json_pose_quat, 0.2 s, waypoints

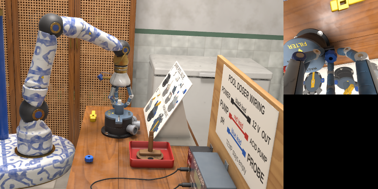R 437 75 943, 0 1 -100, 87 50 0, 37, tips 0 -26 147, 23 14 146, -23 13 146. Camera -85 -1486 1507, 36 89 -30, 93 -36 6
{"arm": {"position": [0.437, 0.075, 0.943], "rotation": [0.003, -0.500, -0.866, -0.001], "gripper": 0.037, "thumb": [0.000, -0.026, 0.147], "index": [0.023, 0.014, 0.146], "middle": [-0.023, 0.013, 0.146]}}

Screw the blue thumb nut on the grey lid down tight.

{"arm": {"position": [0.438, 0.075, 0.943], "rotation": [0.003, -0.284, -0.959, -0.001], "thumb": [0.000, -0.027, 0.147], "index": [0.022, 0.013, 0.146]}}
